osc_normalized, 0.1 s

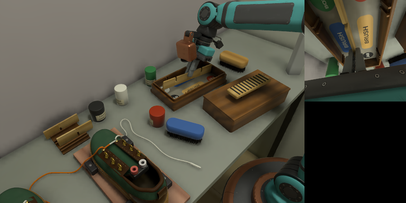R 557 25 68, 10 41 -91, -98 22 -1, 4. Camera 128 693 629, 51 -54 -67, -75 -66 -4

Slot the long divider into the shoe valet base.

[0.000, 0.000, -0.013, 0.000, 0.000, 0.000, 1.00]
